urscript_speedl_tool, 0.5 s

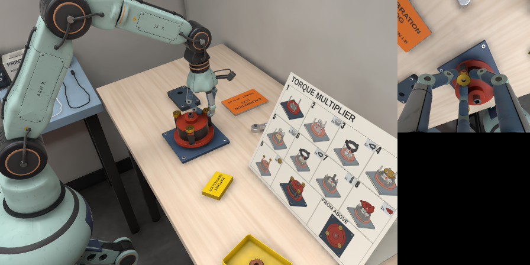R -69 693 988, 1 100 0, -56 1 -83, 27, tips 0 -21 147, 18 11 146, -19 10 147. Base. Camera 791, -8 62 78, 99 14 0

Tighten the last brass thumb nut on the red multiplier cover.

speedl(in_tool([0.000, -0.001, -0.002, 0.00, 0.00, -2.23]), a=5)
rq_move(191)
set_thumb([0.000, -0.006, 0.000])
set_index([0.003, 0.002, 0.000])
set_middle([-0.004, 0.002, 0.000])
set_base([0.000, 0.000, 0.000])
